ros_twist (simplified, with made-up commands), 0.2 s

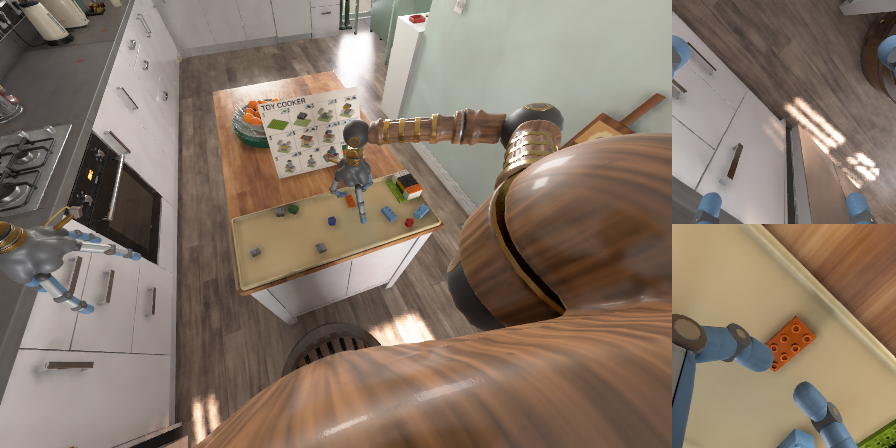R 601 -325 54, 0 1 -100, -14 -99 0, 32, tips 0 -26 163, 146 0 157, 0 26 162, -145 0 159. L 579 503 163, 0 0 -100, 0 -100 0, 195, tips 0 110 179, 110 0 179, 0 -110 179, -110 0 179. Camera 99 -28 765, 48 -22 -85, -42 -91 0

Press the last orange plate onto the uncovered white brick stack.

right_twist: {linear: {x: 0.002, y: -0.001, z: -0.019}, angular: {x: 0.00, y: 0.00, z: 0.00}}
right_gripper: {position: 0.032}
right_thumb: {thumb_x: 0.000, thumb_y: 0.000, thumb_z: 0.000}
right_index: {index_x: 0.000, index_y: 0.000, index_z: 0.000}
right_middle: {middle_x: 0.000, middle_y: 0.000, middle_z: 0.000}
right_ring: {ring_x: 0.000, ring_y: 0.000, ring_z: 0.000}
left_twist: {linear: {x: 0.000, y: 0.000, z: 0.000}, angular: {x: 0.00, y: 0.00, z: 0.00}}
left_gripper: {position: 0.195}
left_thumb: {thumb_x: 0.000, thumb_y: 0.000, thumb_z: 0.000}
left_index: {index_x: 0.000, index_y: 0.000, index_z: 0.000}
left_middle: {middle_x: 0.000, middle_y: 0.000, middle_z: 0.000}
left_ring: {ring_x: 0.000, ring_y: 0.000, ring_z: 0.000}
